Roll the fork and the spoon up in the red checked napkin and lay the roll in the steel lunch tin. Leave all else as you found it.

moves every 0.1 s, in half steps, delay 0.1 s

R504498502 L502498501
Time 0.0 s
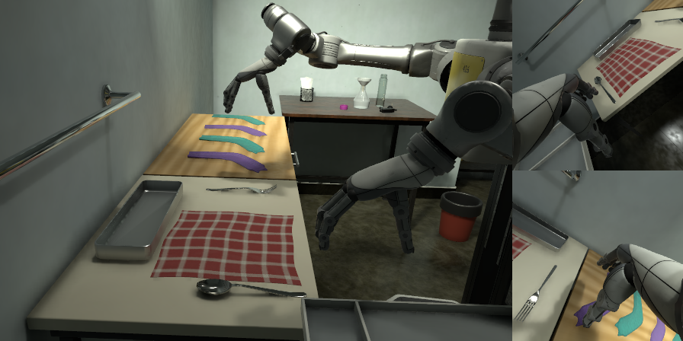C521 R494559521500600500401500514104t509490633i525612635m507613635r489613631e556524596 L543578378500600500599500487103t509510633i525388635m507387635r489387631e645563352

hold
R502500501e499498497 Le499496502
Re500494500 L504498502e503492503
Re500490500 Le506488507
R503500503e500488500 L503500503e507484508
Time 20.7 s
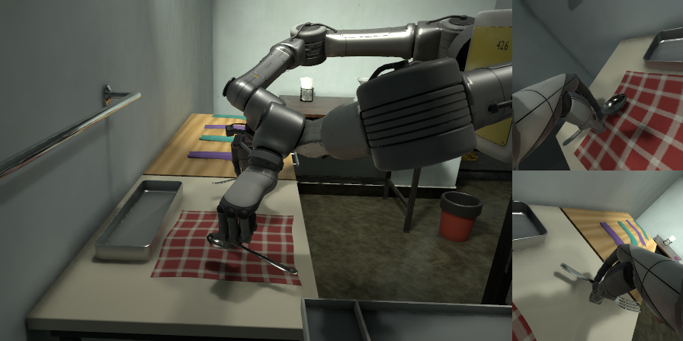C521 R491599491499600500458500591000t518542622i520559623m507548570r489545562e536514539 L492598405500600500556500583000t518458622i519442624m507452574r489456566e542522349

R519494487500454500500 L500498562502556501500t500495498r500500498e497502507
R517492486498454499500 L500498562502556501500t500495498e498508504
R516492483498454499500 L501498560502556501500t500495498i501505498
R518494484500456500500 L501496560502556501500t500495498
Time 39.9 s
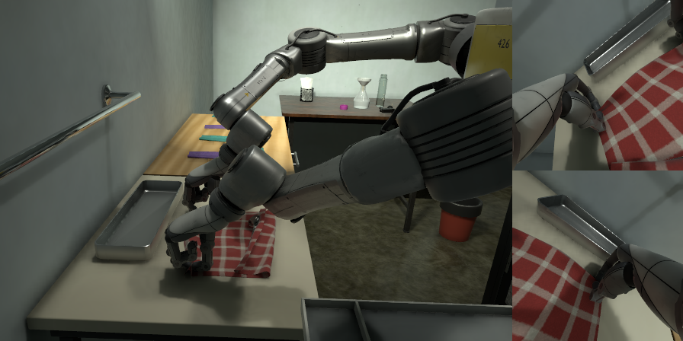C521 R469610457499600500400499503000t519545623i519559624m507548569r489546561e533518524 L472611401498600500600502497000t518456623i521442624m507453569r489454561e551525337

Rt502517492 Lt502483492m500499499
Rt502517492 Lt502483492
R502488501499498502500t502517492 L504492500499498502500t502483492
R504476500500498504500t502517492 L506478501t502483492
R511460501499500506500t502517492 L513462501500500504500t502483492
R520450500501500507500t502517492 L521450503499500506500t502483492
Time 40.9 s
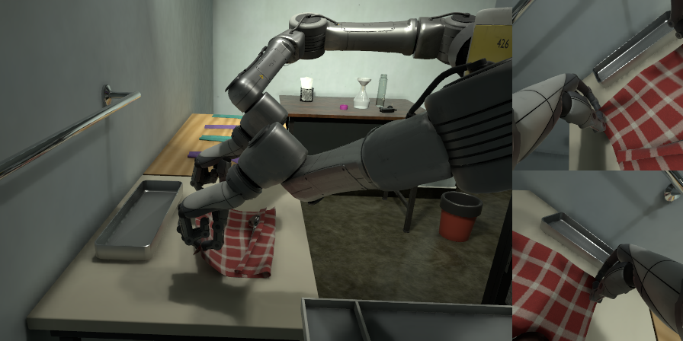C521 R475597457490600500401490502000t519544623i519559624m507548568r489546560e534508529 L478597401491600500600509498000t518456623i521442624m507452568r489454560e555520330

R572462500501500512500t502517492 L572460500499500511500t502483492e529488469
R580472499501500512500t502517492 L579472501499500511500t502483492e531498470
R581488500500500509500t502517492 L581488500500500509500t502483492e533510471
R582502498501500507500t502517492 L584502499501500507500t502483492e531518477
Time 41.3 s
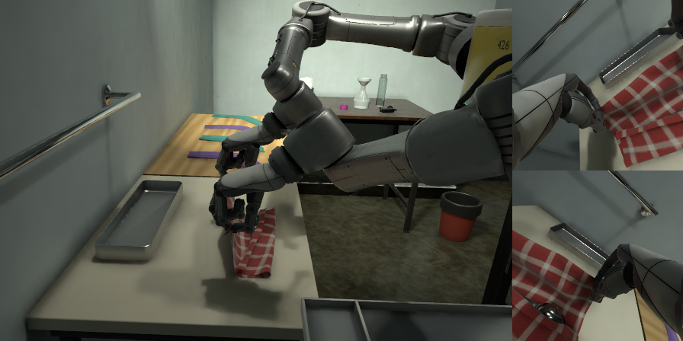C521 R489588457481598500402481502000t519545623i519559624m507548568r489546560e535501532 L492588401481598500598519498000t519456623i521442624m507452568r489454560e562517323

R580518497502500505500t502517492 L580518499499500506500t502483492e527526479
R578530498t502517492 L577530500t502483492e522532486
R568544500t502517492 L568542500t502483492e517536492
R557554500501500494500t502517492 L557552500500500496500t502483492e513534495
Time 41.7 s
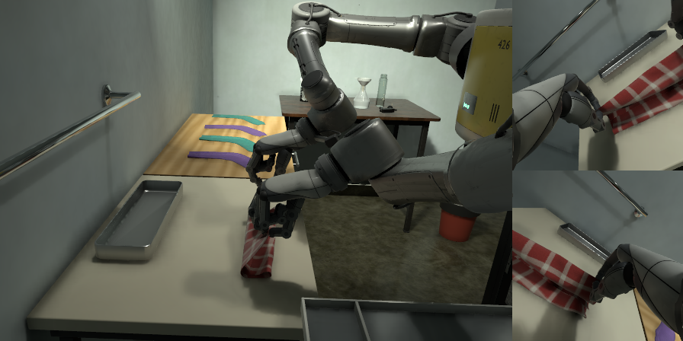C521 R506591456476597500403476502000t519545623i519559624m507548568r489546560e534503530 L509591400477597500597523498000t519456623i521442624m507452568r489454560e569522318

R539552500501500489500t502517492 L539554500501500489500t502483492
R523544502500500487500t502517492 L523546502500500487500t502483492
R514538504500500487500t502517492 L514538502499500484500t502483492
R508532502500500487500t502517493 L510532502500500487500t502483492
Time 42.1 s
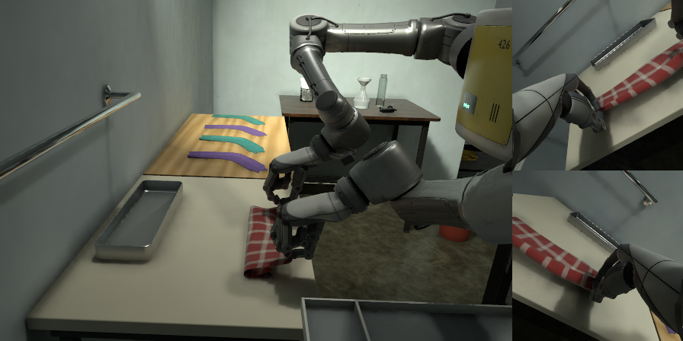C521 R515602456482598501402482502000t519545623i519559624m507548568r489546560e533511528 L518602400482598500598518498000t519456623i521442624m507452568r489454560e571528318

R506520501500500491500t502517493 L504520500500500491500t502483492
R504506502500500496500t502517492 Lt502483492
Rt502516493 Lt502483492
Rt502516493 L503496503t502483492
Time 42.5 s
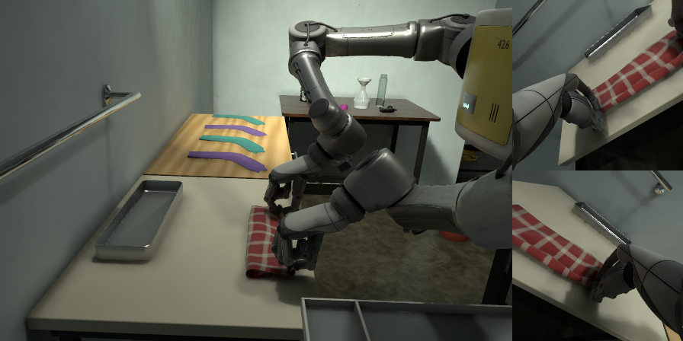C521 R516607456489599501401489502000t519545623i519559624m507548568r489546560e534514528 L519607400489599500599511498000t519456623i521442624m507452568r489454560e570529318

Rt502516493 Lt502483492
Rt502516493 Lt502483492
Rt502516493 Lt502483492
R502498501t501513494i502488493m500500501r500500501 Lt501486494i501513493m500500501r500500501
R502496501t500501497i501498496m499499506r500498505 L502496501t500498498i499502497m500501506r500502505
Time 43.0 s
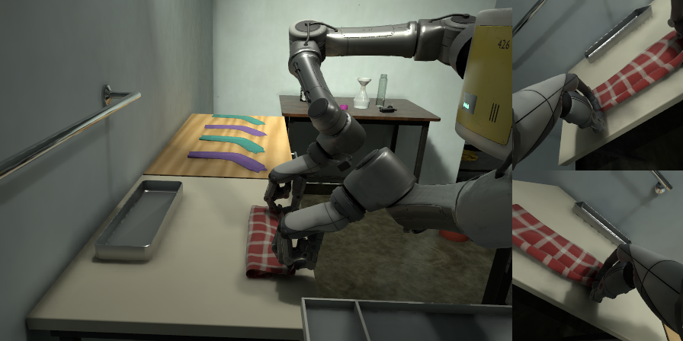C521 R516606456489599501401489502000t519545623i519559624m507548568r489546560e534514528 L519607400489599500599511498000t519456623i521442624m507452568r489454560e570529318

Rt498489499i499509499m499501508r500500507 Lt498510499i498490499r500500507
R502496501t498485500i499512500m500499507r500498509 L502494501t498514500i499487500m499501510r500502509
R502494501t497485501i498512501m500500504r500498507 Lt497514500i498487501r500502507
Rt499493501m500500502 L501494503t499507500i499494500m500500505
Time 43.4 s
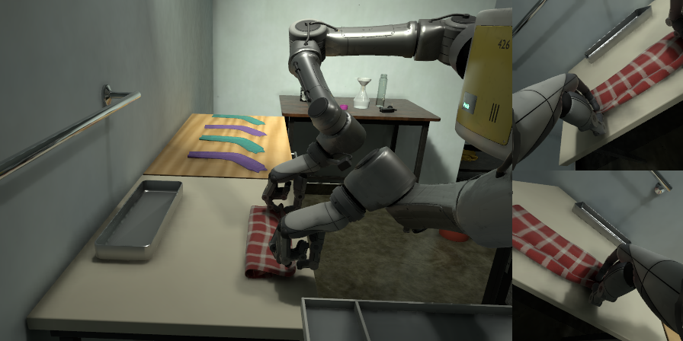C521 R516606456489599501401489502004t517536622i519566623m507548575r489545567e534513528 L519606400489599500599511498004t517464622i519434623m507453575r489455567e570529318

R501490503i500502500m500500504 L501490503499500497500i500499500
R499482502499500497500 L499482502500500496500m500500501
R494476504499500493500i500499500m500500502 L489474504501500494500e487470505
R483474508499500493500m500500501 L475470506501498494500e480468511
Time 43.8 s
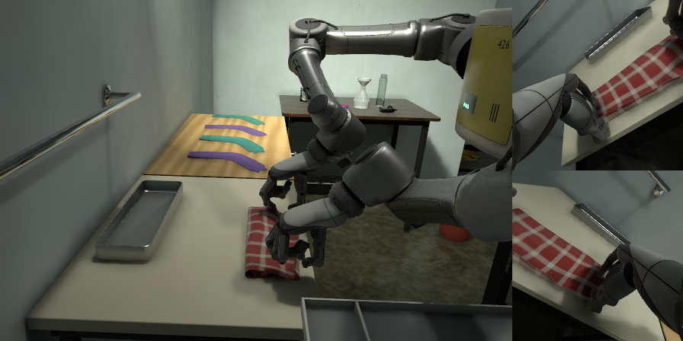C521 R515604456490599501401490502014t516529622i518573624m507547579r489543571e534512529 L519604400491600500600509498014t516471622i518428623m507453580r489457571e570527318

R473474510499498493500 L463470509499498493500e476472513
R466474511 L457474511e474478519
R465476510500498496500 L457476511500498496500e473478521
R466478511500498496500 L459478508e476478518
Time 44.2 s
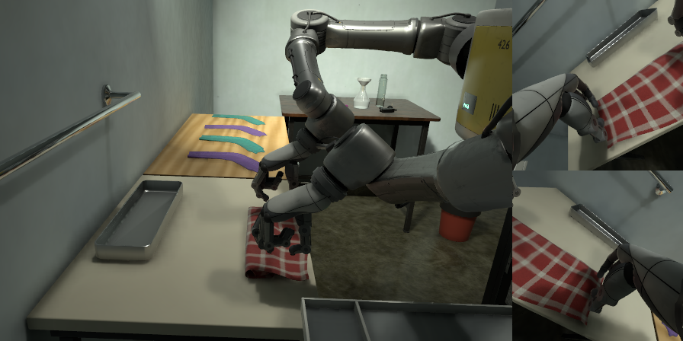C521 R510599457495600500400495501014t516529622i518572624m507547580r489543571e534507533 L511599402496600500600504499013t516471622i518428624m507453580r489457571e565521321

R476484509500498496500 L472484505499498497500e483484512
R491490505 L489492504
hold
L504498502
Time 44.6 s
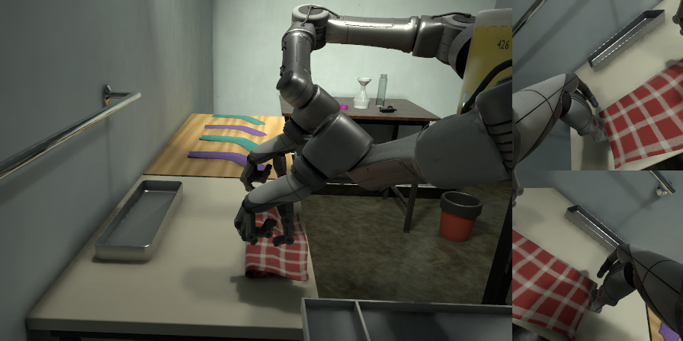C521 R505596459498600500400498500014t516529622i518572624m507547580r489543571e535503535 L505596402498600499600502500013t516471622i518428624m507453580r489457571e562517323

hold
Lt500501501i499498502m500500501
Lt498508508i499488509m499499513r500501507
Lt495522512i500475512m498482539r500500527
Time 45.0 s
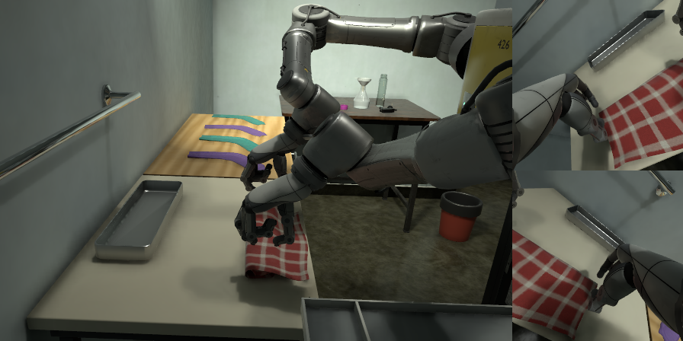C521 R505596459498600500400498500014t516529622i518572624m507547580r489543571e535503535 L505596402498600499600502500015t516471623i518427625m507453581r489457572e562518323

Lt494531510i504467508m498457550r499471553
Lt495530503i505477503m499446538r498441552
Li506486499m501457515r499433529
Li504495499m502476502r501462506
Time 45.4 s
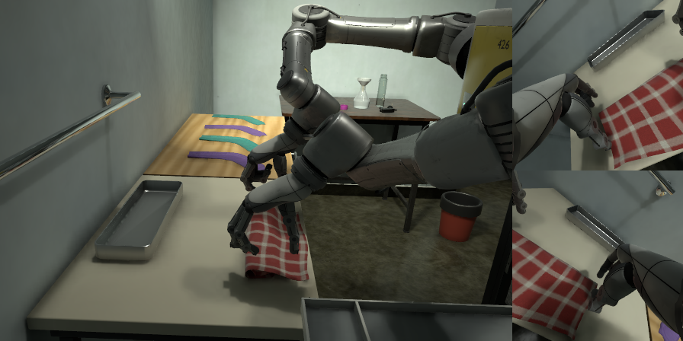C521 R505596459498600500400498500014t516529622i518572624m507547580r489543571e535504535 L505596403498600499600502500090t509505634i521391636m505407635r487417632e562518323

Lm502486500r501482498
hold
Lt500501500
Rt500499501i500502502m500500501 Lm500499500
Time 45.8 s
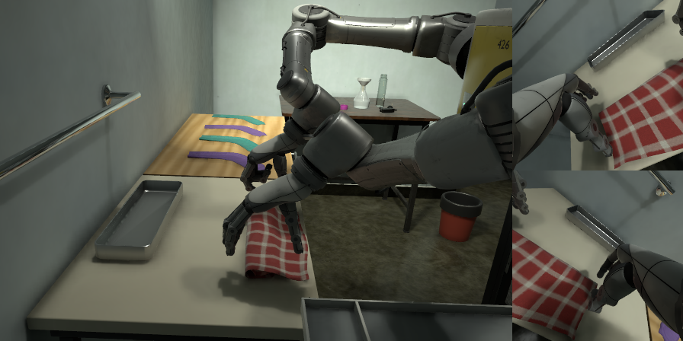C521 R505596459498600500400498500014t516529622i518572624m507547580r489543571e535504535 L505596403498600499600502500103t509510633i524389635m507388635r488388632e562518323

Rt498492507i499511509m499501514r500499507
Rt495478512i502526513m498512536r499500527
Rt494469510i506534508m498541550r498529553
Rt495470503i506525502m498557538r498559552
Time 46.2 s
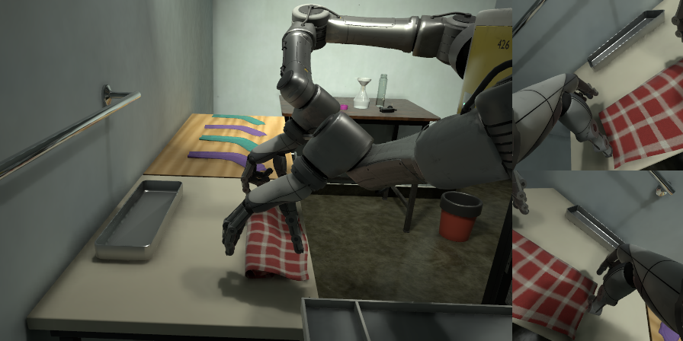C521 R505596459498600500400498500041t513515633i518593636m505552607r489541591e535504535 L505596402498600499600502500103t509510633i524390635m507387635r488387632e562518323

Ri505513498m501547517r500567529
Rt499491498i503504499m502528502r501538506
Rm502513500r501518498
Rt500501500m501501500r501504498 Lt500498501
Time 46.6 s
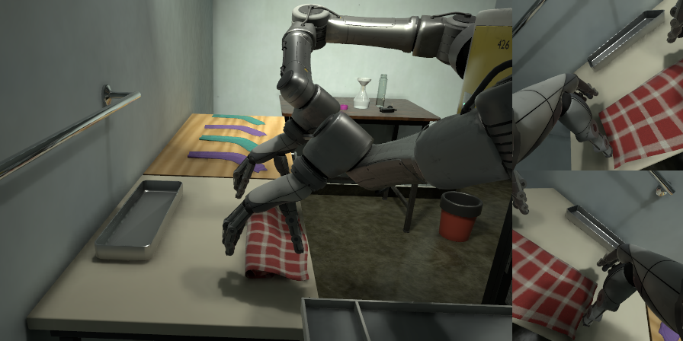C521 R505596459498600500400498500103t509491633i525611635m506609635r488607633e535504535 L505596402498600499600502500103t509510633i524390635m507387635r488387632e562518323

R502502501t501505500i500497500m500492500r500499499 L502502501t501494501i501502500m500504500r500503500
R502510501t501508501i500493501m500488500r500493500 L502510501t501491501i501505500m500507500r500507500
R501516503t502510500i500491500m500489500r500491500 L502516501t502490501i500507500m500510500r500510500
R501518503t502510500i500490500m500495500r500490500 L501516503t501493500i500504498m500511500r500510500
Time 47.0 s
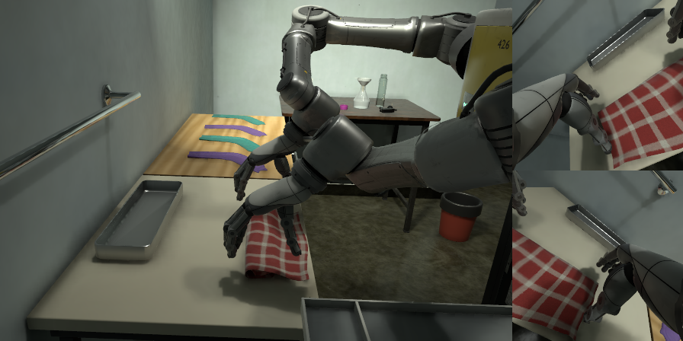C521 R505597458498600500400498500091t510497634i525606636m506601635r488606632e535504535 L505598402498600499600502500093t510504634i525397637m507393635r488392632e562518323

R504518502t501505500i500490500m500495500r500496500 L502516501i500503498m500511500r500510500
R504518502t501504500i500496500r500495500 L502518501i500504499m500505500r500504500
R504516502t500501500i500501500m501500500r500496500 L504518502t498513498m500504500r500504500
R502516501t500508500i500499500m500499500 L503516503i500505500
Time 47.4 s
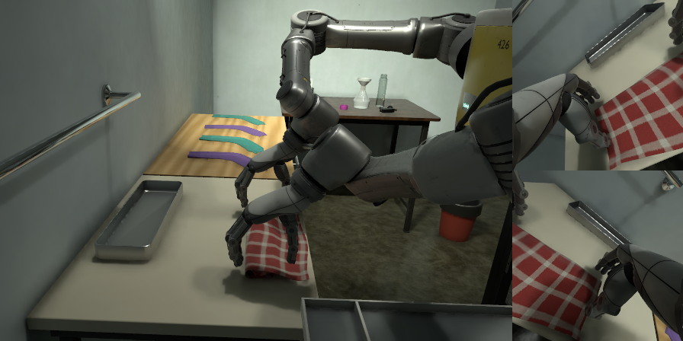C521 R505601459498600500400498500075t511505634i525597636m506595635r489598631e535507534 L505602402498600499600502500079t511498634i525402636m507404635r488402632e562521324

R502516501t500502500i500499500r500499500 L501516503t500495500i500501500m500501500
R501518503t500504500 L502516501t502481501i500503500m500502500
R501516503t500498500i500498500 L502516501t500497500i500501500m500501500
R504516502 L502516501t500503499m499500500
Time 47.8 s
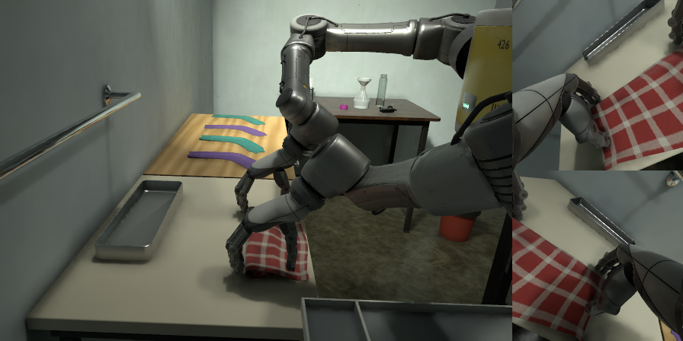C521 R505605459498600500400498500070t512509634i525596636m506595635r489595631e535510534 L505606402498600499600502500073t511494635i525405636m507406635r488404632e562524324

R504512502 L502512501t500502499m500499500
hold
Lt501495500
hold
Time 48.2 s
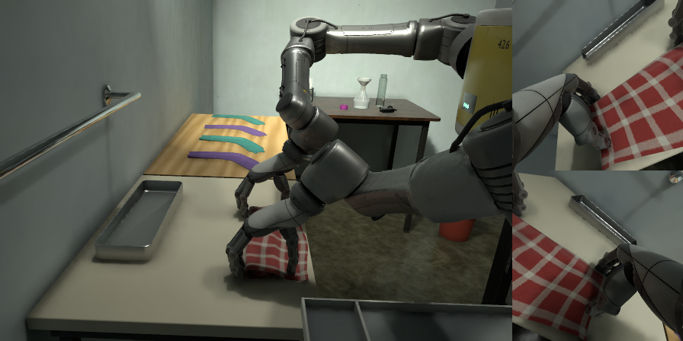C521 R505607459498600500400498500071t512507634i525595636m506595635r489595631e535512533 L505608402498600499600502500077t511498634i525405636m506405635r488404632e562526325

Lt500489501i500505500m500503500r500504500
Rt500501500i500501500 Lt501481501i500510500m500506500r500507500
Rt501504500i500497500m500496500r500496500 Lt501476499i500513499m500508499
Rt501505500i500496500m500495500r500495500 Lt501477498i499511499m500508499r500506500
Rt501505500m500495500r500495500 Lt501480497i499511499m500510499r500507500
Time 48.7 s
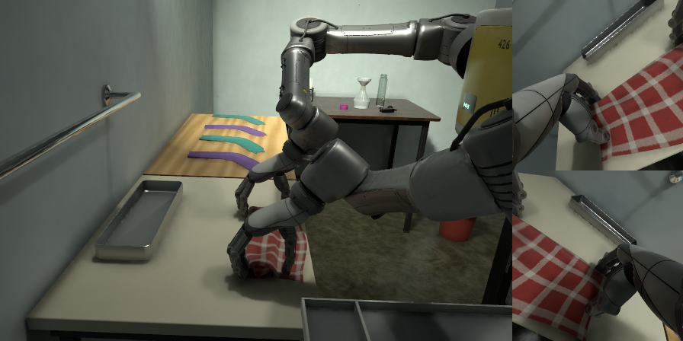C521 R505607459498600500400498500070t512508634i525594636m506594635r489595631e535512533 L505607402499600499600501500056t513485635i525415635m506411635r488410632e562526325

Rt501505500i500496500m500495500r500495500 Lt500484496i500512498m500512499r500509500
Rt501505500i500496500m500495500r500495500 Lt500488497i500511498m500511499r500510500
Rt501505500i500496500m500495500r500495500 Lt500491497i500509498m500509499r500511500
Rt501505501i500495500m500495500r500495500 Lt499493499i500507500m500507500r500510500
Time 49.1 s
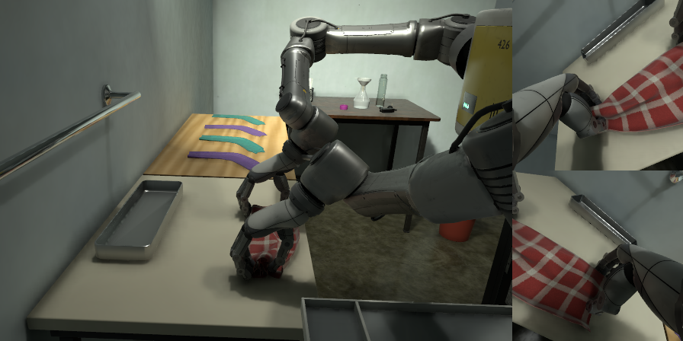C521 R505607459498600500400498500059t512512634i525589636m506587635r489588631e535512533 L505608402498600499600502500020t517464631i524429633m506424634r488420632e562526325

Ri500495500m500495500r500495500 Lt499494499i500506500m500506500r500507500
Rt501504500i500495500m500495500r500495500 Lt499495499i500506499m500505499r500506499
Rt501504500i500494500m500495500r500495500 Lt499494499i499506499m500506500r500506500
Rt501505500i500494500m500495500r500495500 Lt499494499i499506499m500505500r500505500
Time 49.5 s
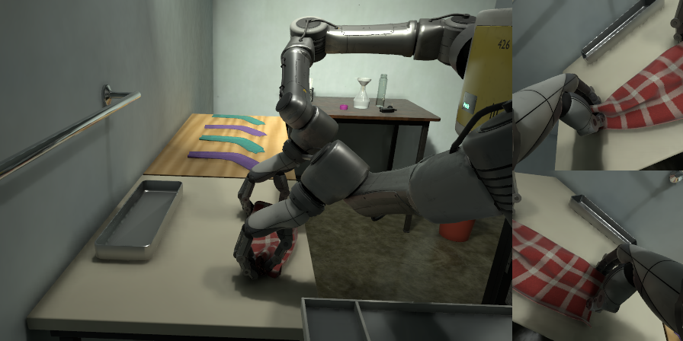C521 R505607459498600500400498500050t513516634i525583636m506581635r489581631e535512533 L505608402498600499600502500006t518457630i524437633m506432633r488431632e562526325

Rt501505500i500494500m500495500r500495500 Lt499495499m500504500r500504500
Rt501505500i500494500m500495500r500495500 Lt499493498i500507498m500504499r500504500
Rt501505500i500494500m500495500r500495500 Lt500492498m500504499r500504500
Rt501505500i500494500m500495500r500495500 Lt500492497i499507498m500504499
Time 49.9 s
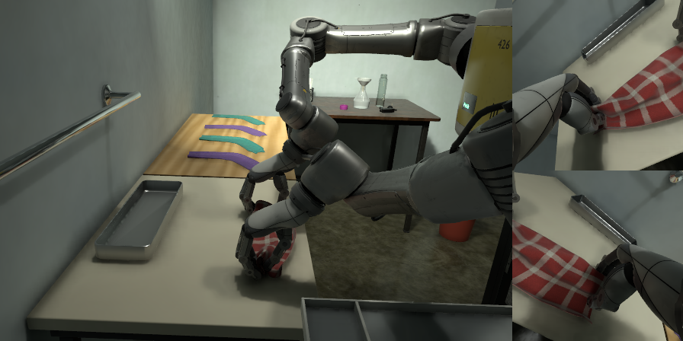C521 R505607459498600500400498500038t514520634i525576636m506575635r489575631e535512533 L505608402498600499600502500002t518456630i524439633m506437634r488437632e562526325

Rt501505500i500494500m500495500r500495500 Lt500491497i499508498m500504499r500502500
Rt501506500i500494500m500495500r500495500 Lt500491497i499509498m500504499r500502500
Rt501506500i500493500m500495500r500495500 Lt500491497m500504499
Rt501506500i500493500m500495500r500495500 Lt500490497i499510497m500505499r500502500
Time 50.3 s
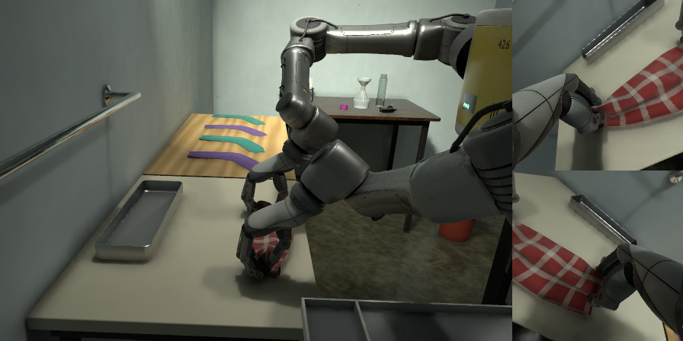C521 R505607459498600500400498500027t514525634i525568636m506568636r489569631e535512533 L505608402498600499600502500001t518456631i524439634m507439634r488440632e562526325

Rt501506500i500493500m500495500r500495500 Lt500489496r500502500
Rt501506500i500493499m500495500r500495500 Lt500488496i498510496m499506498
Rt501506500i500492499m500494500r500494500 Lt500488496i498511496r500502500
Rt501506500i500493499m500494500r500494500 Lt500488496
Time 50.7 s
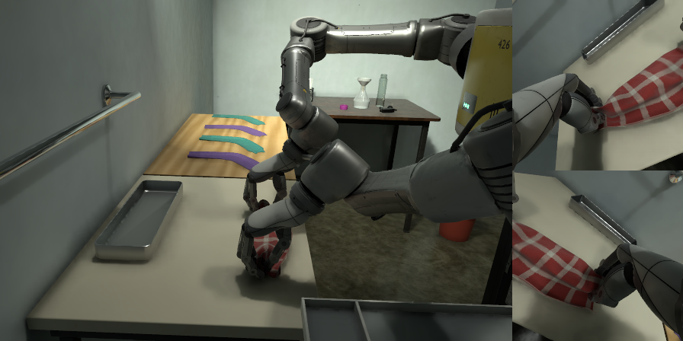C521 R505607459498600500400498500014t515531634i525560636m506562636r489562632e535512533 L505608402498600499600502500000t518456631i525439635m507440634r488443632e562526325

Rt501506500i500494500m500494500r500494500 Lt500487495
Rt501506500i500495499m500494500r500494500 Lt501487495m500506498
Rt501506500m500494500r500495500 Lt501487495
Rt501507500 Lt501487495
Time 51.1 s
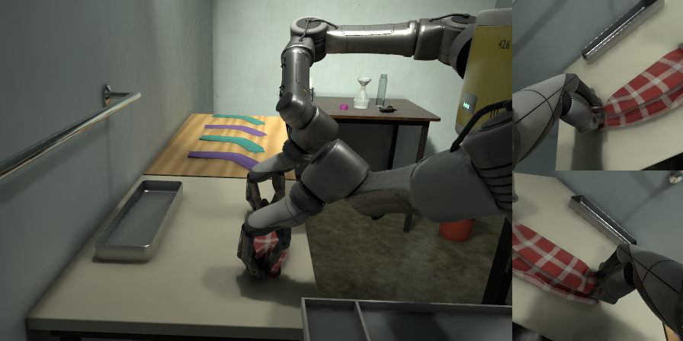C521 R505607459498600500400498500002t516536635i526554636m506555636r489555632e535512533 L505607402498600499600502500000t518456632i524439635m506440635r488444632e562526325

Rt501510497i498494498m500497498 Lt501487495i499512496r500501500
Rt502519494i497490496m500495497 Lt501487495
Rt503526490i496486494m500493496 Lt501487495i498512496
Rt503526490 L504502502t501486495
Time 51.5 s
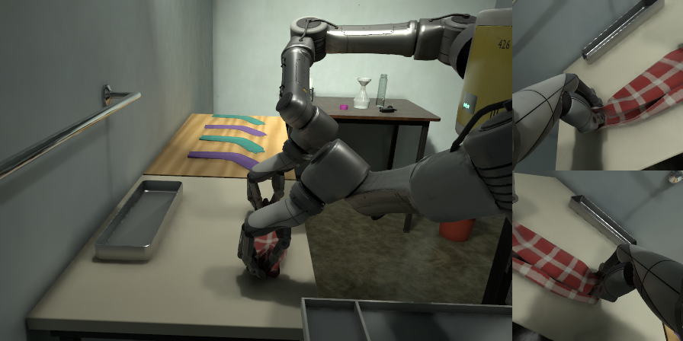C521 R505607459498600500400498500000t516538635i526553635m506552636r489552632e535512533 L505607402498600499600502500000t518456632i525440635m506440635r488445632e562526325

Rt503525490 Lt501486495m500507498
Rt503525491i493489495 Lt501486495r500501500
Rt503525491 Lt501485494i498513495m500507497
Rt503525491 Lt501485494
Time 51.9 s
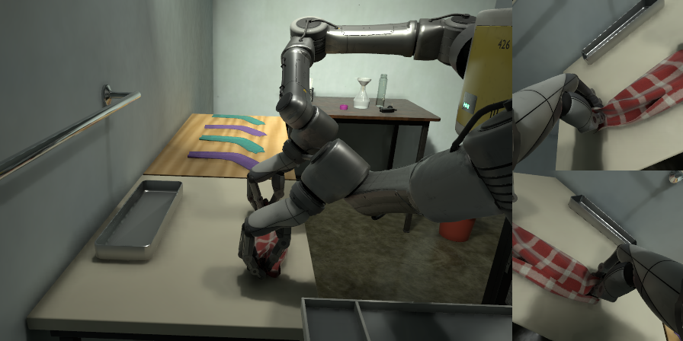C521 R505607459498600500400498500000t517539635i528551635m508552636r489552632e535512533 L505607402498600499600502500000t518456632i524439635m506441636r488445632e562526325

Rt503524491 Lt501485494
Rt503524491m498492496 Lt501485494
Rt503524491i495486494 Lt501485494
Rt503524491 Lt501485494
Rt503524491 Lt501485494
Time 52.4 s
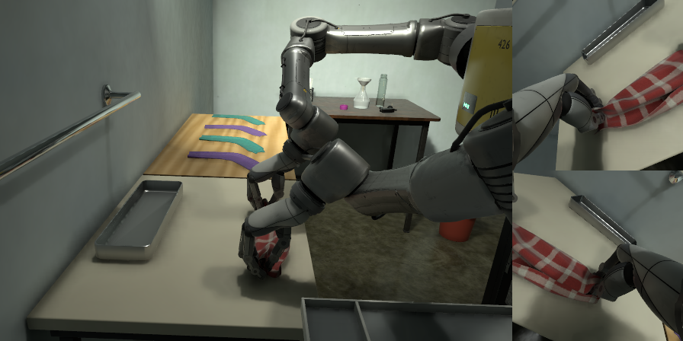C521 R505607459498600500400498500000t517540635i525553636m507552636r489552632e535512533 L505607402498600499600502500000t518456632i525440635m507441635r488446632e562526324

Rt503524490 Lt501485494
Rt503525490 Lt501485494
Rt503525490 Lt501485494
Rt503525490 Lt501485494
Rt503525490 Lt501485494
Rt503525490 Lt501485494
R502496501t503525490 L502498501t501485494
R502484501t503525490 L502484501t501485494
R499470502t503525490 L499470502t501485494e496478498
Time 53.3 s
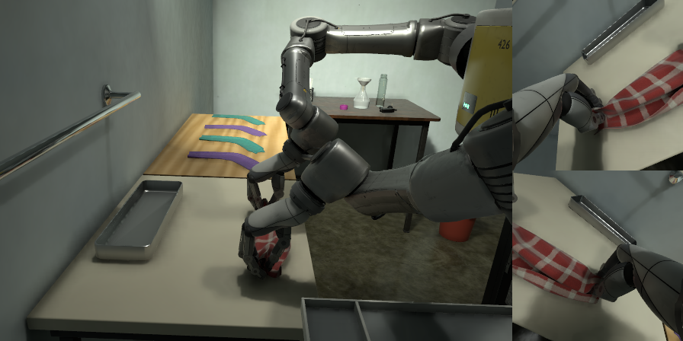C521 R505607459498600500400498500000t517539635i522554636m506551636r489552632e535512533 L505607402498600499600502500000t518456632i525440635m507441635r488446632e562526324

R493458506t503525490 L493460506t501485494r500501500e493472501
R478452510499500502500t503525490 L480452511t501485494e485468509
R457444513499502502500t503525490 L458444516501502503500t501485494e480466515
R441442519501502503500t503525490 L438440520500502504500t501484494e475466521
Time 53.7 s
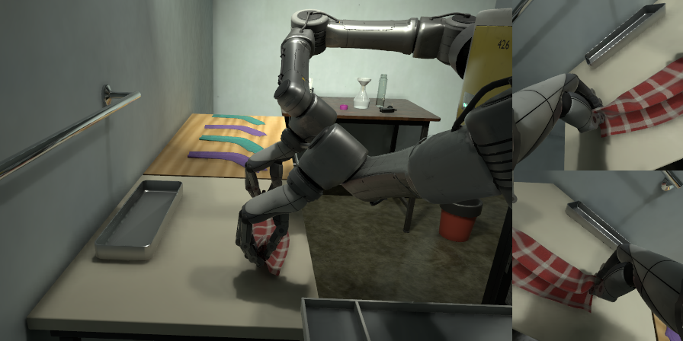C521 R503599459497600500400497500000t517539635i522555636m506551636r489552632e535506535 L503600403498600499600502500000t518456632i525440635m507441635r488447632e561521325

R431440521500502504500t503525490 L428438522500502504500t501484494e470462528
R427448524498502504500t503525490 L426446523500502504500t501484494i498513495
R421458528500502504500t503525490 L422458526500502504500t501485494
R417470528499500506500t503525490 L418470531499500506500t501485494
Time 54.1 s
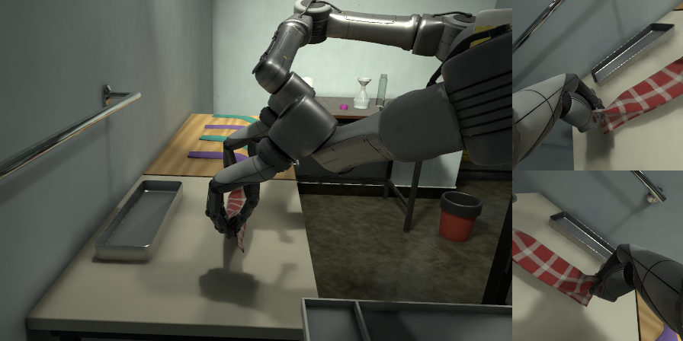C521 R488588463495600500400495502000t517539635i522555636m506551636r489552632e537499539 L488588407496600500600504499000t518456632i525440635m507441635r489447632e555513330

R413486531499500506500t503525490 L413484533498500508500t501484494
R413494533498500508500t503525490 L413494533498500508500t501484494e458512558
R414498533498500508500t503525490 L413494533501500507500t501484494m499507497e459512560
R415496532500500509500t503525490 L413494531501498507500t501484494e463512562
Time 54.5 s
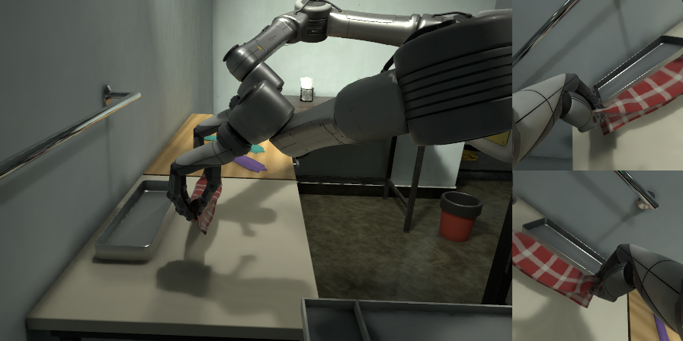C521 R469584469492600500400492502000t517539635i522555636m506551636r489552632e537499539 L469584414492600499600508498000t518456632i525440636m507441635r489447632e547513340

R415494532500498509500t503525490 L416494530500498509500t501484494e464518565
R418500526498498508500t503525490 L418500526500500509500t501484494e465520567
R418506520499500506500t503525490 L418506520500500509500t501484494e470526565
R420508512501500507500t503525490 L420508512500498509500t501484494i498514495e475526563
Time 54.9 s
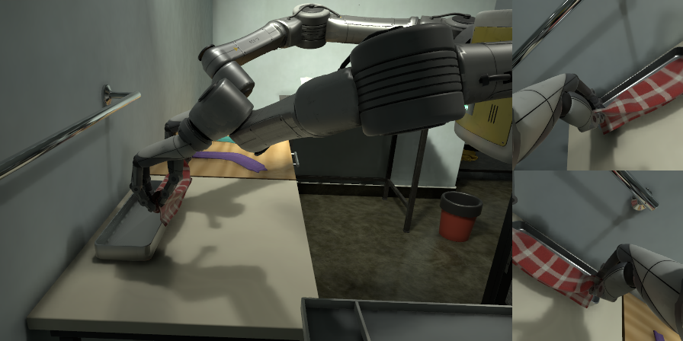C521 R450583475487599500401487501000t517539635i522555636m506551636r489552632e536504537 L450584420488599500599512499000t518456633i525440636m506442636r489447632e539515353

R428514504500500509500t503525490 L426514503500498509500t501484494e478530563
R445514501t503525490 L441510499t501484494m500507497r500501500
R471506500t503525490 L471506500t501483493
Rt503525490 L496500500t501483493m500508497
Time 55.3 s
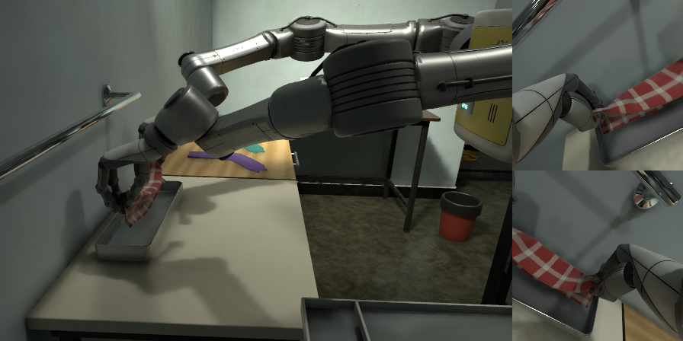C521 R434586477484599501401484501000t517539635i522555636m506551635r489552632e533511528 L434586421484599500599516500000t517456633i526441636m506442636r489447632e535519365

Rt503525490 Lt501483493
Rt503525490 L504498500499500502500t501483493
R504500500499500502500t503525490 L503500499t502482493i497514495r500501500
Rt503525490 Lt502482493
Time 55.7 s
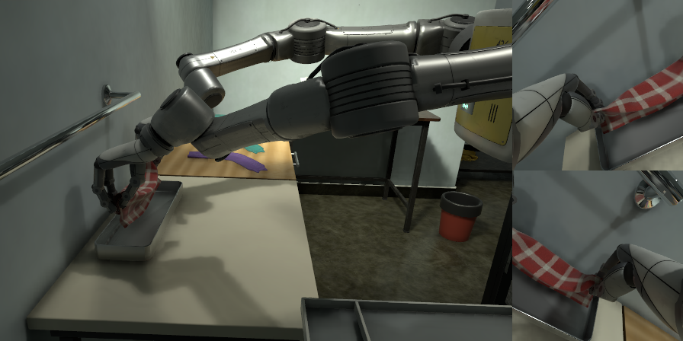C521 R433586477483598500402483501000t517539635i522555636m506551635r489552632e533512527 L433586421483599500599517500000t517457633i526441636m506442636r489448632e535520365

Rt503525490 Lt502482493
R504496500t503525490 Lt502481493m500508496
Rt503525490 Lt502481493
Rt503525490 Lt502481492
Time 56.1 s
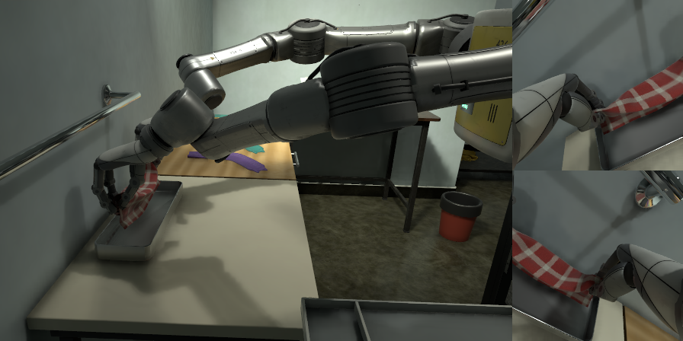C521 R433586477482598500402482501000t517539635i522555636m506551635r489552632e533512527 L433587421483599500599517499000t517457633i526442636m507443636r489449632e535520365

Rt503525490 Lt502481492i496514494
Rt503525490 Lt502481492
Rt503525490 Lt502481492
Rt503525490 Lt502481492
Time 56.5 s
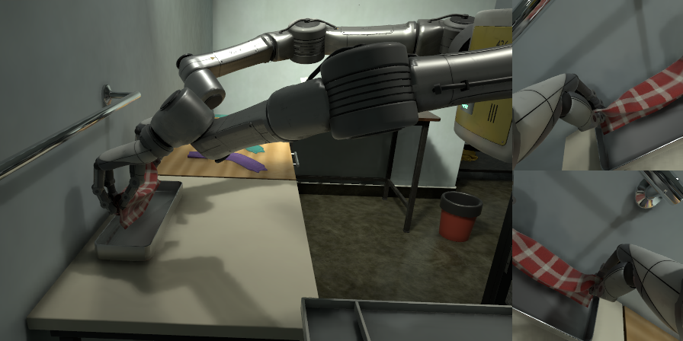C521 R433586477482598500402482501000t517539635i522555636m506551635r489552632e533512527 L433587421483599500599517499000t517457633i526442636m507443636r489449632e535520365

Rt503525490 Lt502481492
Rt503525490 Lt502481492
R502510501t503525490 L502510501t502481492
R502524501t503525490 L502526501t502481492
R503536499t503525490 L502538501t502481492
R504538500t503525490 L504538500t502481492
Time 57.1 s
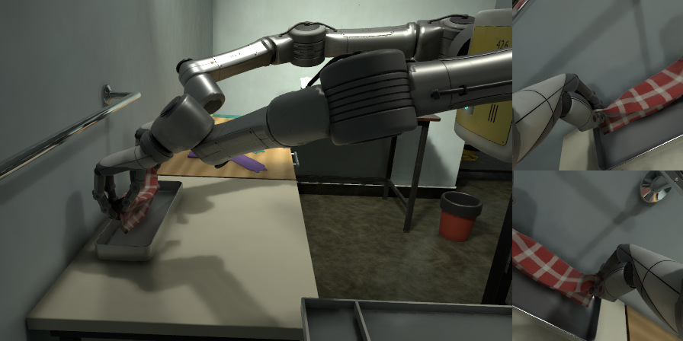C521 R433590477482598500402482501000t517539635i522555636m506551635r489552632e533514526 L433591421483599500599517499000t517457633i526442636m507443636r489449632e535522366

R510534502501500498500t503525490 L509532500501500498500t502481492
R515528500500500496500t503525490 L515528500500500496500t502481492
R520522500500500496500t503525490 L517524501500500496500t502481492
R522522501500500496500t503525490 L520522500500500496500t502481492
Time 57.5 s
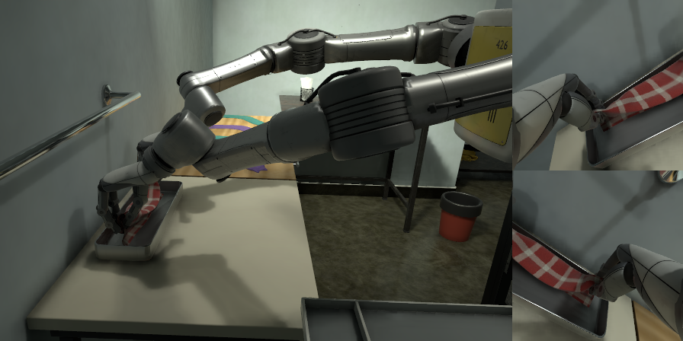C521 R434598477485599500401485501000t517539635i522555636m506551635r489552632e533518525 L434598421485599500599515500000t517457633i526442636m507443636r489449632e535527367

R523520502501500494500t503525490 L522520501500500496500t502481492e499506506
R524520500501500494500t503525490 L522520499501500494500t502481492
R520518500500500496500t503525490 L520518500501500494500t502481492
R517518501500500496500t503525490 L515518500499500493500t502481492
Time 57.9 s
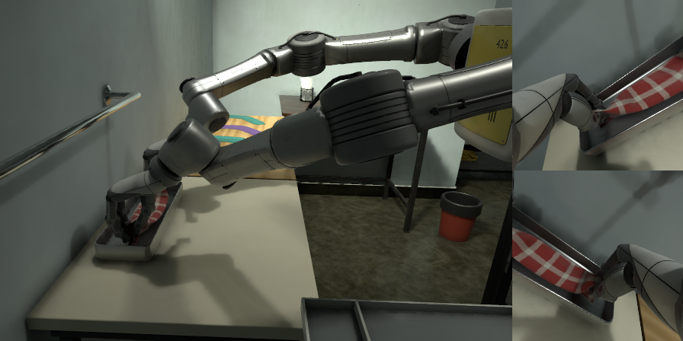C521 R439603477489599500401488501000t517539635i522555636m506551635r489552632e534520526 L438603421489599500599511500000t517457633i526442636m507443636r489449632e536528366

R512510499500500496500t503525490 L511510501t502481492
Rt503525490 Lt502481492
R504498500t503525490 Lt502481492
Rt503525490 Lt502481492
